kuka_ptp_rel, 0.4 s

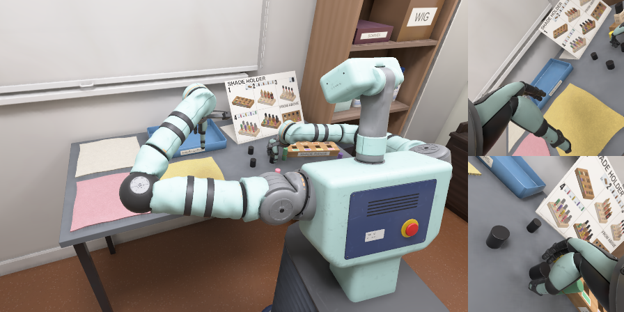R joints 89 28 -67 96 74 -109 118, 573 34 29, 0 0 -100, 100 0 0, 45, tips 13 11 104, 18 68 105, 3 68 106. L joints 7 95 41 125 119 -100 71, 450 364 231, 0 0 -100, -100 0 0, 81, tips 13 10 103, 18 -89 104, 3 -89 105. Torso joints 120. Base. Camera -341 476 707, 79 -23 -56, -25 -97 4

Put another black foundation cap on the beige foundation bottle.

R: PTP_REL {A1 -0.07, A2 -0.01, A3 -0.04, A4 -0.06, A5 -0.13, A6 0.12, A7 -0.07}
R: GRIP(35.0)
R: SET_thumb({thumb_x 0.2, thumb_y 5.6, thumb_z -0.2})
R: SET_index({index_x 0.3, index_y -5.4, index_z -0.5})
R: SET_middle({middle_x 0.0, middle_y -5.5, middle_z 0.0})
